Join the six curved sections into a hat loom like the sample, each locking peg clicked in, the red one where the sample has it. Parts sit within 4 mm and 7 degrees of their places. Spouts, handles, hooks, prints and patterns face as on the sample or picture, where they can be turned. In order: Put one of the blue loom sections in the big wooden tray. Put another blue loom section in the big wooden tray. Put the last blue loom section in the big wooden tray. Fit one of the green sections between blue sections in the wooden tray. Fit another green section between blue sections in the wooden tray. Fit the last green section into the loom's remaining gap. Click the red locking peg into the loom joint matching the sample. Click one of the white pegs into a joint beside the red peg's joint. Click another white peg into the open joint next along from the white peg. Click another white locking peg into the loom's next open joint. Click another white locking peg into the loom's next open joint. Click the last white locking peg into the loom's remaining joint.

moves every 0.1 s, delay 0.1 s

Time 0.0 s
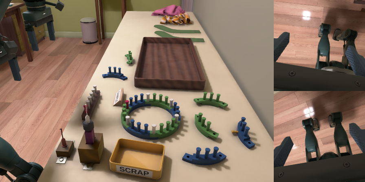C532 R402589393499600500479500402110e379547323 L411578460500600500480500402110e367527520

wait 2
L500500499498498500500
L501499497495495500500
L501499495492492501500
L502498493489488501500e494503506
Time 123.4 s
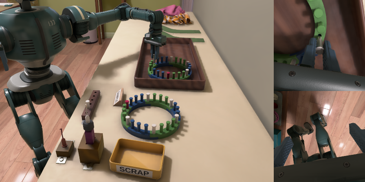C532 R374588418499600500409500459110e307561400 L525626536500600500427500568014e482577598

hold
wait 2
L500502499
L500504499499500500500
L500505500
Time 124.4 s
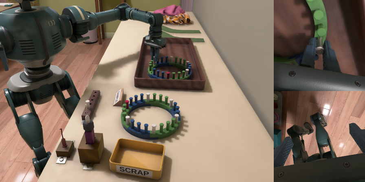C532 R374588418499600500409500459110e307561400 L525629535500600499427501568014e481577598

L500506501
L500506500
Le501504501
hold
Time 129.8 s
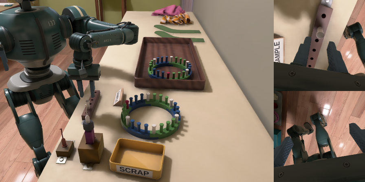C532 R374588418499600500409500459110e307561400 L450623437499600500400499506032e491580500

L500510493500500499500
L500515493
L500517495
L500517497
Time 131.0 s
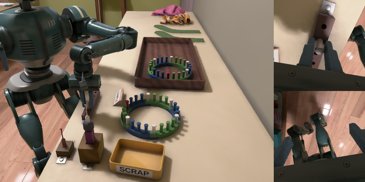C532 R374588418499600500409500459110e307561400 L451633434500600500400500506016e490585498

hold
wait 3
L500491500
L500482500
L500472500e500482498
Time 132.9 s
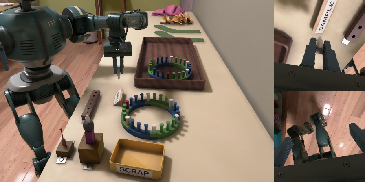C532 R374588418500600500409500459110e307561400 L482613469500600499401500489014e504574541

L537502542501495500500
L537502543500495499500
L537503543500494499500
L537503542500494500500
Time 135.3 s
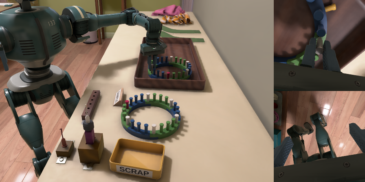C532 R374588418500600500409500459110e307561400 L519629510501600499405500470014e494580582

hold
hold
hold
L500508500
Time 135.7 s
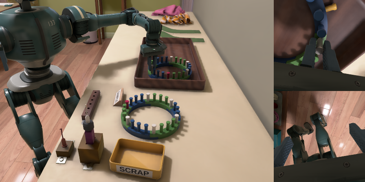C532 R374588418500600500409500459110e307561400 L519630510501600499405500470014e494581582

L500512500
L500515500
L500517501501500500500
L500517502
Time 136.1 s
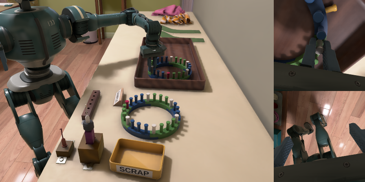C532 R374588418500600500409500459110e307561400 L519632510501600499405501470014e494581582

L500512502
L500507502
L500502501
L500500501
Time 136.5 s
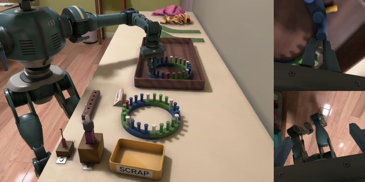C532 R374588418500600500409500459110e307561400 L519632510502600499405501470014e494581582

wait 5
L500501501
hold
hold
hold
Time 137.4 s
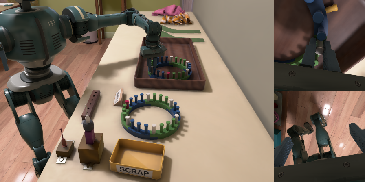C532 R374588418500600500409500459110e307561400 L519632510501600500405501470014e494581582

L500501501500500500518
hold
hold
hold
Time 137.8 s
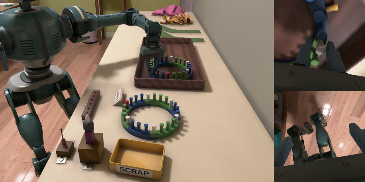C532 R374588418499600500409500459110e307561400 L519633511501600500405501470031e493581582

L500495499
L500488499
L500477500
L499466500e501493498
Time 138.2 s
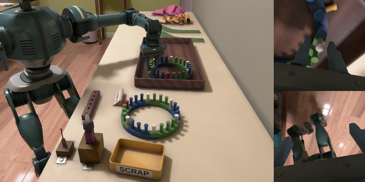C532 R374588418499600500409500459110e307561400 L519629511501600500405501470032e494581582

L492459502500500500528
L482457505
L473462509
L468469511500500501500
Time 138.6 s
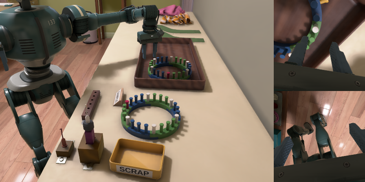C532 R374588418499600500409500459110e307560400 L514612512502600499405501470047e494578582

L471477510
L478484507
L487491505
L494496502
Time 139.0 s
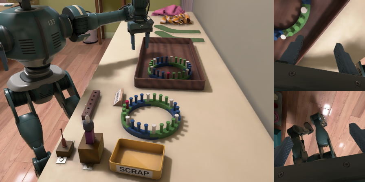C532 R374588418499600500409500459110e307560400 L504603516501600499405501470060e492577585

hold
hold
hold
hold
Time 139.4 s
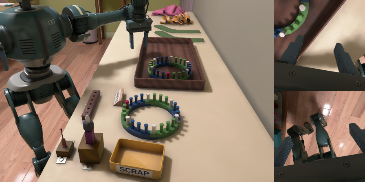C532 R374588418499600500409500459110e307560400 L503603516501600500405501470060e491577586

hold
hold
hold
hold
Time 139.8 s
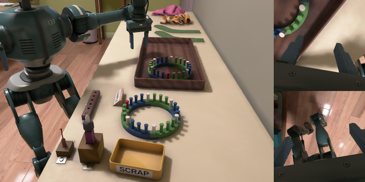C532 R374588418499600500409500459110e307560400 L503603516501600500405500470060e491577586

hold
hold
hold
hold
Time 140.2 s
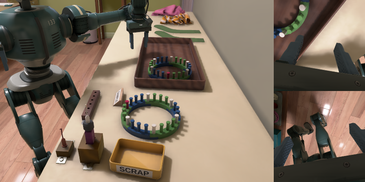C532 R374588418499600500409500459110e307560400 L503603516501600500405500470060e491577586

done
